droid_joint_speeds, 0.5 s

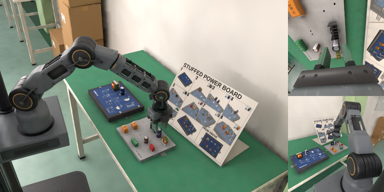R joints 23 46 80 0 54 59, 563 -212 877, 1 0 -100, 99 13 1, 36. Torso joints 478. Base. Camera 132 -1048 1703, 32 75 -58, 92 -38 1

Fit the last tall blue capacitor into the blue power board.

[-0.01, 0.02, 0.00, 0.00, -0.02, 0.03, 0.62, 0.000, 0.000, 0.000, 0.000]
